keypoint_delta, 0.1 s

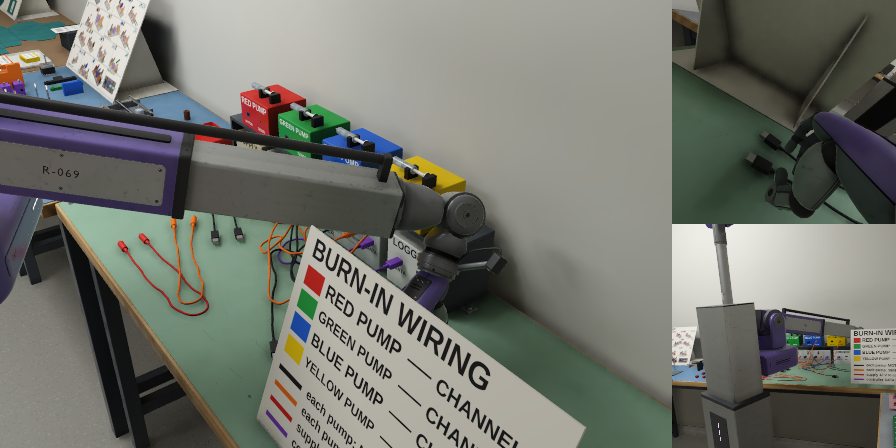R 125 694 757, 14 97 -19, -81 0 -59, 9, tips 17 28 104, 18 68 105, 6 37 87, -8 31 78, -18 32 70. Base. Camera 1530, 0 51 86, 100 1 0

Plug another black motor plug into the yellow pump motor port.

R508529490500500499501500499t500500500i500500500m500500499r500500500l500500500
